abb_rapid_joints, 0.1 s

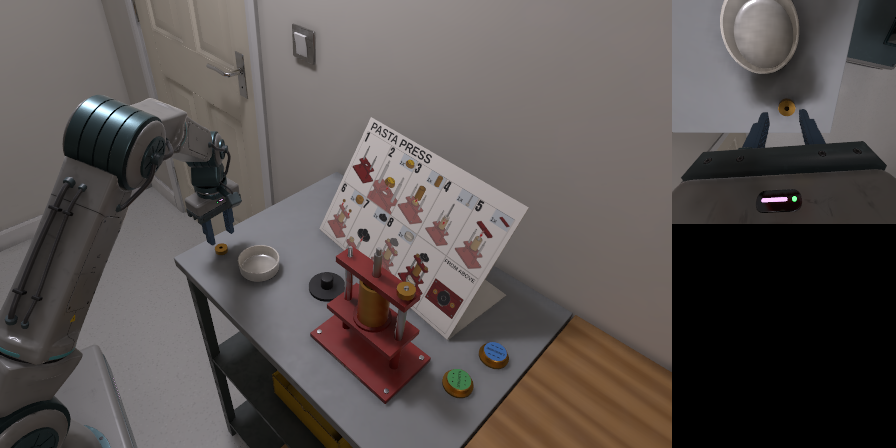R joints -22 39 27 95 -22 52 -49, 475 355 918, 1 0 -100, -96 -27 -1, 43. Torso joints 505. Camera 240 -465 1641, 43 63 -65, 84 -55 2
MoveAbsJ [-21.9,38.8,26.8,94.5,-21.6,51.6,-48.5], vmax, fine, tool0;
g_MoveTo 42.7;
Set_torso [505.3];

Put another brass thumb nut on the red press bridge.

MoveAbsJ [-22.7,40.7,25.7,96.1,-22.8,48.3,-47.3], vmax, fine, tool0;
g_MoveTo 41.9;
